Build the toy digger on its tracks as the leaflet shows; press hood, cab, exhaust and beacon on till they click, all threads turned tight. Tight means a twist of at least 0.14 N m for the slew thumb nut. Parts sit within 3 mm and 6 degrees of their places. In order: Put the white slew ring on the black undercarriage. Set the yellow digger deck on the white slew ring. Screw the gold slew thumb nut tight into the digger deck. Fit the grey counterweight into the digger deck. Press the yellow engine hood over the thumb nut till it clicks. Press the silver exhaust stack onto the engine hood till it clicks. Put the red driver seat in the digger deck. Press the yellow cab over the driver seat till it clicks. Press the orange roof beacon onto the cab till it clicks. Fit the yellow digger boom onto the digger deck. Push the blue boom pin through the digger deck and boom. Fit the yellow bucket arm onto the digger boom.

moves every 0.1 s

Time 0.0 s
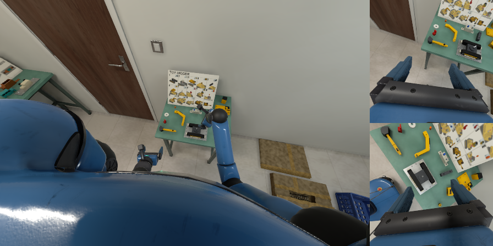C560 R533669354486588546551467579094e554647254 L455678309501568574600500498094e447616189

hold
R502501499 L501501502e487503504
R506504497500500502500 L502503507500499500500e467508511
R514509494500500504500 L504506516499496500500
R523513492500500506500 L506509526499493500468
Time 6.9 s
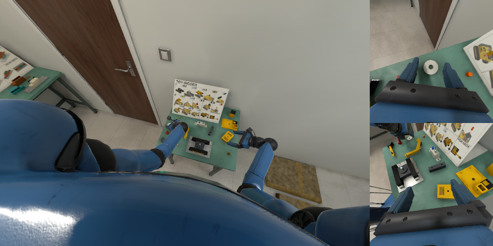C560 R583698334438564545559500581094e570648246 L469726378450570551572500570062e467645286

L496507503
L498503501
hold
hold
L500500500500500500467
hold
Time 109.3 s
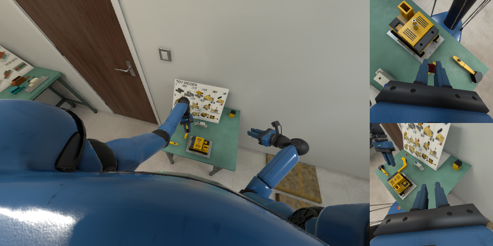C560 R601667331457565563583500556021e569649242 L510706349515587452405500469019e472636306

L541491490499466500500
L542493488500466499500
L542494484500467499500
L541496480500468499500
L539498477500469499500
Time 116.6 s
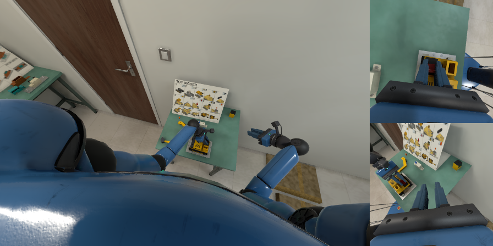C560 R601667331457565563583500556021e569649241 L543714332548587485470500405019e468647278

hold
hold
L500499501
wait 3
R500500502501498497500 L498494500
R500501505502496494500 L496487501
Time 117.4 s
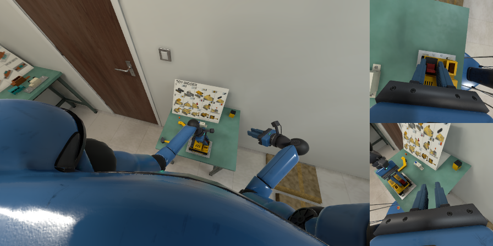C560 R601667331458565563582498557021e569649242 L543713332548587485470500405029e467647278

R500502509505493489500 L493480501499498500500
R500502513507489484500 L489474502499495498500
R500503516508485479500 L477470501499489496500
R500503517509482475500 L465469499499483494500
R500503516509481474500 L457470498499479493500
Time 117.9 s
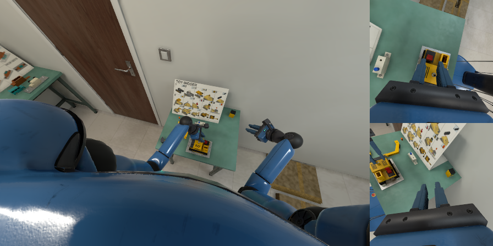C560 R601669339465570563560465572021e570648244 L532699332554584492486500401029e459650269

R500502515508480474540 L454471500500476491500
R500502514507480474540 L453470503501474490500
R501503514507480474540 L453470507501473491500
R502503513506479474535 L452470510502472491500
R502503513505479474500 L452470513503473491500
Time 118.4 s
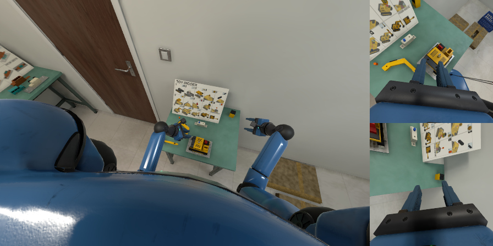C560 R602670347478576561504438578060e570648249 L507682335564573523534500406029e450649244

R501502513505478475500 L451470516504475492500
R501502512504478475500 L450470518504478494500
R501502512503478475500 L451470520503486496500
R500502512503478475500 L453471521502492498500
R501502512503477475500 L457474521
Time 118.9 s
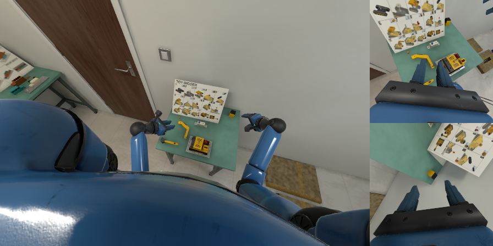C560 R602672354490579560444445562066e570647252 L480665345560564548563500422029e457648240

R501502512502477475500 L463477520
R501502511501477475500 L470481517
R500502511500477475500 L477486513
R501501510500477476500 L485491508
R501501510500477476500 L491494505
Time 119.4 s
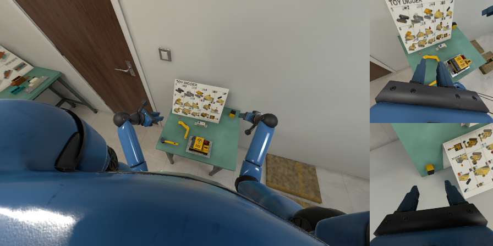C560 R603673360501581559405482526066e569646255 L465656352560564548563500422029e456650255

R501501510499477476500
R501501511499477476500
R501501511498476475500 L500500500
R501502510497476475500
R501501511497477476500
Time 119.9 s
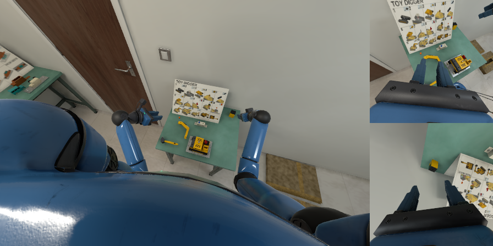C560 R603674366512579560406528481066e568645259 L464655353559564548563500422029e455650256

R500501511497477476500
R500500511497477476500
R500501510496477476500
R501501510495477475500
R501501511495477475500
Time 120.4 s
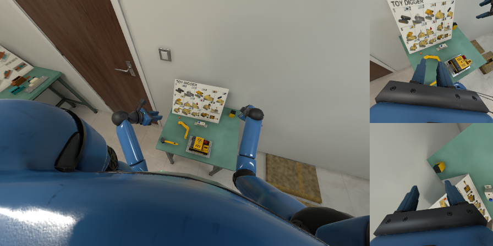C560 R603674372521576561445561443066e567644262 L464655353559564548563500422029e455650256

R501501512495477476500
R501500512495478476500
R500500512494478475500
R500501511494478475500
R500501512494478475500
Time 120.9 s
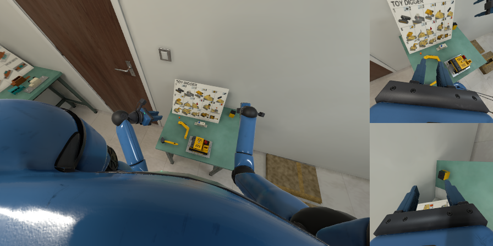C560 R604675379529571564506566425066e566643265 L464655353559564548563500422029e455650256

R500501513494478475500
R500500513493479475500
R500501513493479475500
R500501514493479475500
R500501514493480475500
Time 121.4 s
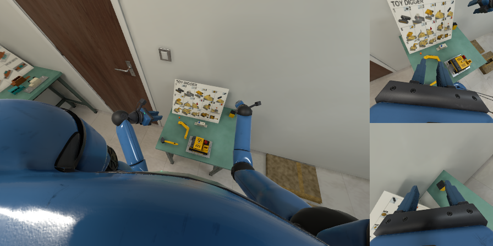C560 R604676387535564568563538432066e566641269 L464655353559564548563500422029e455650256

R499501514494482477500
R499501512494484480500
R499500511495487484500
R500500509497490487500
R500500505498494492500
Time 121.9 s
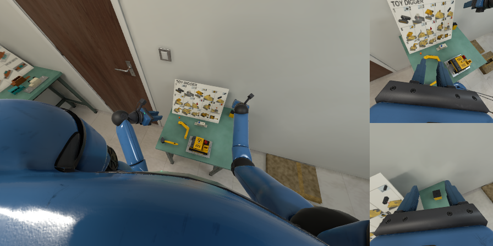C560 R604676394537558572588504452066e566639273 L464655353559564548563500422029e455650256

R500500503499497495500
hold
hold
hold
R500502500 L500501500
R500507500e500506500 L500506500e500507501
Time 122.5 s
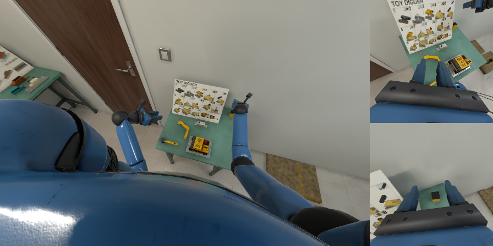C560 R604677394537558573589500454066e566639273 L464656353559564548563500422029e455650256

R500513500e500514500 L500513500e500515501
R500519500e500520500 L500520500e500520500
R500524500e500521500 L500524500e500521499
R500525500e500521500 L500525500e501521498
R500522500e500520500 L500522500e500520500
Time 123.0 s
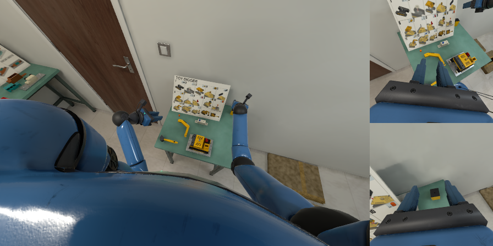C560 R604678394537558573589500454066e566639273 L464657353559564548563500422029e455650256

R500520500e500520500 L500521499e500520500
R500520499e500520500 L500520499e500520500
R500519499e500520500 L500519500e500520501
R500519500e500520500 L500519500e500520501
R500519500e500520500 L500519500e500520501
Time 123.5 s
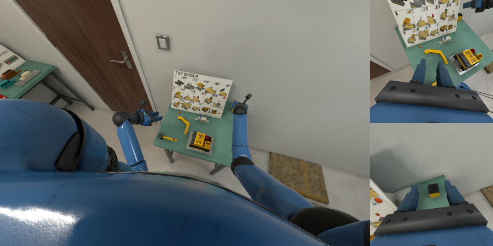C560 R604678394537558573589500454066e566639273 L464657353559564548563500422029e455650256

R500519500e500520500 L500519500e500520501
R500519500e500520500 L500518500e500520501
R500515500e500520500 L500515500e499520502
R500509500e500516500 L500509500e499516503
hold
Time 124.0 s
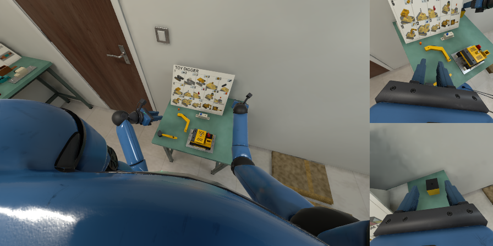C560 R604676394537558573589500454066e566639273 L464655353559564548563500423029e455650256

hold
L500500499
hold
hold
hold
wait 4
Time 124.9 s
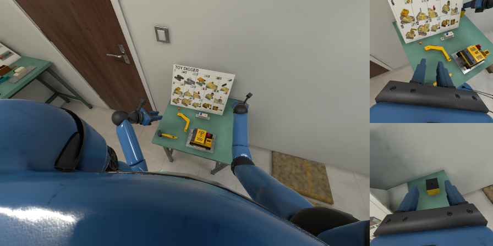C560 R604676395537558573589500454066e566639273 L464655353559564548563500422029e455650256

R502504503500499500500
R504509508
R506515513
R508520517
R507519515500499500500
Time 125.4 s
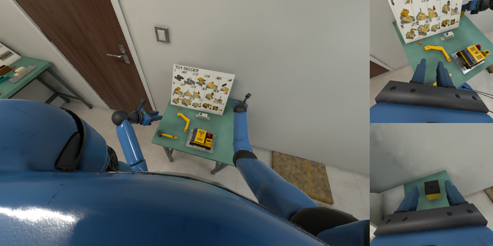C560 R607684401537557573589500455066e568635280 L464655353559564548563500422029e455650256

R505514511
R503510507
R502506505
hold
hold
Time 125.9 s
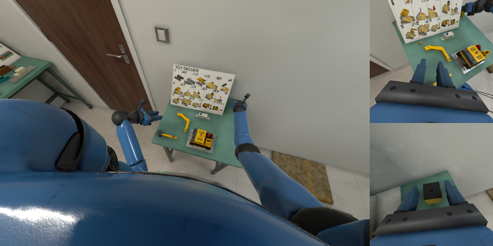C560 R608688404536558573590500456066e570630287 L464655353559564548563500422029e455650256

R500500500
R500500500500500500467
hold
hold
hold
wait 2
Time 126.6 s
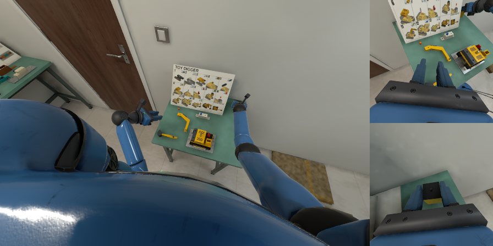C560 R608688404536557573590500456043e570630287 L464655353559564548563500422029e455650256

hold
hold
R500496500
R500491500
R500484500
R500478499
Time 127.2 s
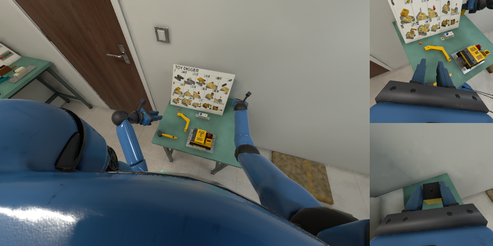C560 R608683404536558573590500456043e570631285 L464655353559564548563500422029e455650256

R500478499
R501481500
R500486500
R500492500
R500497500
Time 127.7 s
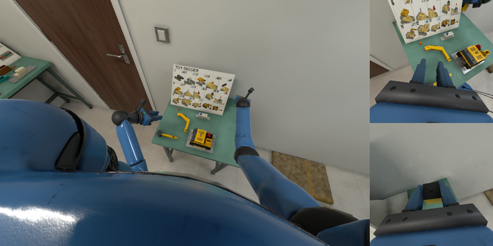C560 R608675404536558573590500456043e569632283 L464655353559564548563500422029e455650256

hold
R500499500
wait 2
B497504497
B493511491
B488520484
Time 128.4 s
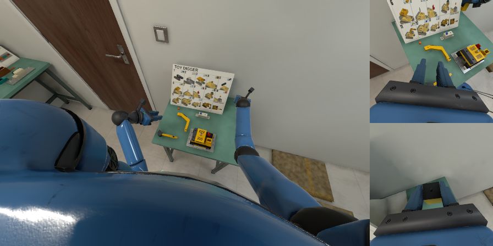C560 R607676404536558573590500456043e569632284 L464655353559565548563500422029e455650256

B484527478
B480533474
B478538471
B476541468
B476541466
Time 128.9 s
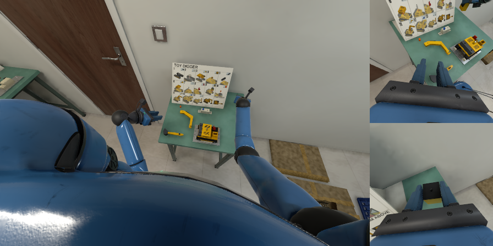C560 R608675404536557573590500456043e571632285 L464655353559564548563500422029e457650257

B476541466
B477539468
B479536471
B482531475
B485525480
